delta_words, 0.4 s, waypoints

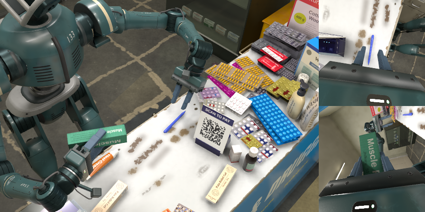R -138 833 649, 53 -12 84, -3 99 16, 47. L 100 952 908, -31 88 -36, -77 -1 64, 36. Base. Camera 1955, 2 73 68, 100 -3 0

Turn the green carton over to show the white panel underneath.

R left 5 up 7 near 11 tipaway 1 cw 2 close 3 L right 1 tipaway 0 B500500500
